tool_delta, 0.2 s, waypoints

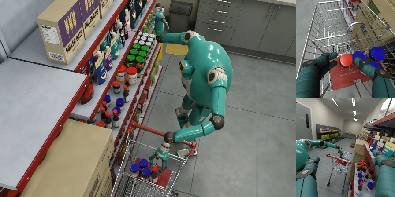R 108 1082 1708, -6 7 -100, -98 -20 5, 126, tips 0 -75 146, 12 74 147, -12 74 147. L 96 1553 824, -33 84 -44, -80 0 61, 40, tips 0 29 145, 12 -28 146, -12 -28 146. Base. Camera 2412, 2 74 68, 100 -3 0

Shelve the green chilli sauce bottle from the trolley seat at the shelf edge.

R500500500 L497500504500500500501t500500500i500500500m500501500 B500500500
